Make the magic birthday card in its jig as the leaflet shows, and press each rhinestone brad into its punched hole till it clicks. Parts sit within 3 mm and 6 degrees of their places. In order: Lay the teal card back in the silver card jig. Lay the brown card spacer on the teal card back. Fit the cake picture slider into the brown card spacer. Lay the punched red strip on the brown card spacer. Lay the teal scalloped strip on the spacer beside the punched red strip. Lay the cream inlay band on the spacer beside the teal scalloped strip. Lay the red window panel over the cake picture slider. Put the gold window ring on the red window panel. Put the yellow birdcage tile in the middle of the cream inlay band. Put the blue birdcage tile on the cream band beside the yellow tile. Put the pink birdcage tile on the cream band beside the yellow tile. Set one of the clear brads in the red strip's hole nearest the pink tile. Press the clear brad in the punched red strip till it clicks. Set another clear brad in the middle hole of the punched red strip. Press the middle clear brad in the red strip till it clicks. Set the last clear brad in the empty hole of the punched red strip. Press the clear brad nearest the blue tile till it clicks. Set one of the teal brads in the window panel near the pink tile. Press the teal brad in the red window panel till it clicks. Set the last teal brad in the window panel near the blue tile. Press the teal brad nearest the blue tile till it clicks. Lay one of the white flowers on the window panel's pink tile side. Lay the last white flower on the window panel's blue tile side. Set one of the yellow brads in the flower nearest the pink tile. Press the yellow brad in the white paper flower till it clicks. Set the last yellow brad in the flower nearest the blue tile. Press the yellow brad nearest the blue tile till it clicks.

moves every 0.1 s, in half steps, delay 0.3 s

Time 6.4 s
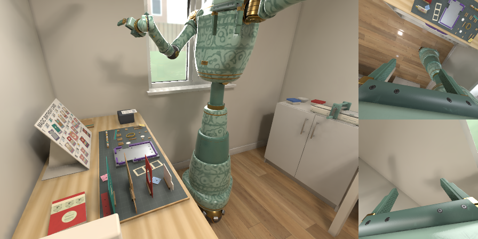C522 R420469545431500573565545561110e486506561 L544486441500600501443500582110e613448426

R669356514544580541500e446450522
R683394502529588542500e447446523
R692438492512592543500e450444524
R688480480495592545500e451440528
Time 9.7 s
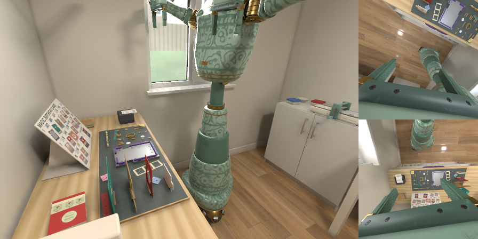C522 R469472534500600501557500418110e455424605 L544486441500600501443500582110e613448426

R500528500e501528502 L502528499e500530500
R500532500e501532502 L500532500e500534500
R501540502e499540503 L501540502e500540500
R501546502e498546501 L501546502e500544500
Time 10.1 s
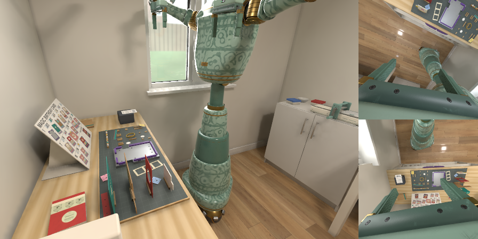C522 R469474534500600501557500418110e455427605 L544489441500600501443500582110e613450426

R502552499e496548502 L501552502e500548500
R500556500e496550500 L500556500e500550500
R500548500e496546502 L500548500e499546498
R500542500e498542501 L500540500e499540498
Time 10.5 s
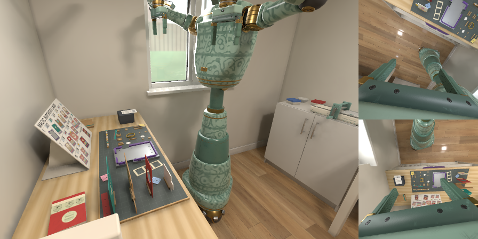C522 R469483534500600500557500418110e455435605 L544497441500600501443500582110e613458426

R500540500e498542501 L501540502e499540498
R501542502e498544501 L501542502e499542498
R501546502e496546502 L500546500e499546498
R500544500e496544502 L500544500e499544498
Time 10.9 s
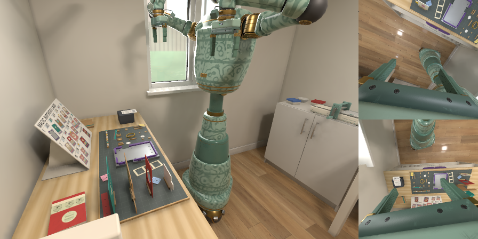C522 R469493534500600501556500417110e455445605 L544508441500600501443500582110e613468426

R500540500e497542499 L500540500e499542498
R502540499e497544499 L501542502e499544498
R502546499e496546500 L501546502e499548498
R500544500e496546500 L500544500e499546498
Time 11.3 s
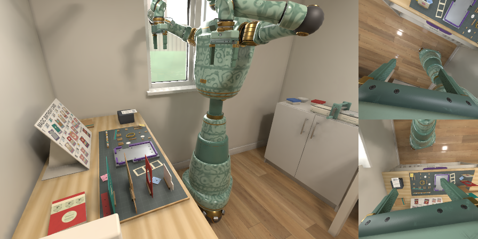C522 R469503534500600500557500418110e454454605 L544517441500600501443500582110e613477425

R500544500e496546502 L500544500e499546498
R501546502e494548501 L500546500e498548496
R501546502e494546501 L500544500e498544496
R500542500e496542500 L500542500e499542498
